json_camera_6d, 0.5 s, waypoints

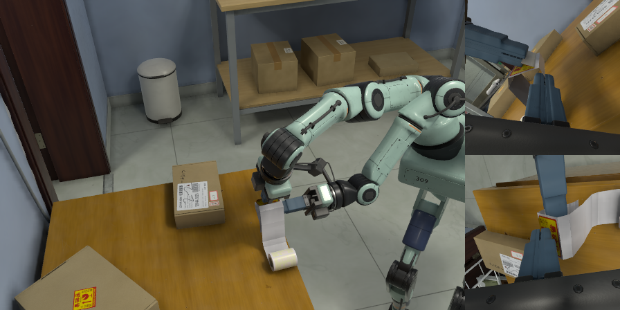R 84 97 1111, -6 49 87, 26 85 -46, 0. L 114 131 1142, -96 20 -19, -10 38 92, 0. Camera 875, -6 -80 -60
{"right": {"position": [0.084, 0.097, 1.111], "rotation": [0.962, -0.202, 0.183, 0.265, 0.849, -0.458], "gripper": 0.000}, "left": {"position": [0.114, 0.131, 1.142], "rotation": [-0.251, -0.904, 0.346, -0.099, 0.380, 0.920], "gripper": 0.000}}

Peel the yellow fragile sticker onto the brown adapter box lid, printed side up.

{"right": {"position": [0.083, 0.097, 1.113], "rotation": [0.962, -0.201, 0.183, 0.269, 0.786, -0.556], "gripper": 0.000}, "left": {"position": [0.114, 0.130, 1.143], "rotation": [-0.245, -0.930, 0.275, -0.115, 0.309, 0.944], "gripper": 0.000}}
